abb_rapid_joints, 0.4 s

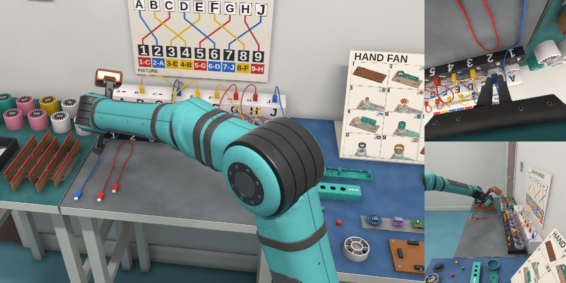R joints -14 19 92 -56 47 83, 944 80 889, 62 -47 -63, 61 80 0, 13. Base. Camera -111 387 1607, 70 -39 -59, -49 -87 0
MoveAbsJ [-14.0,19.0,92.1,-56.3,47.1,83.5], vmax, fine, tool0;
g_MoveTo 12.7;
Set_base [0.0,0.0,0.0];

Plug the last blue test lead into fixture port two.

MoveAbsJ [-12.8,21.0,94.7,-74.8,44.3,98.9], vmax, fine, tool0;
g_MoveTo 0.0;
Set_base [-0.1,0.0,0.0];
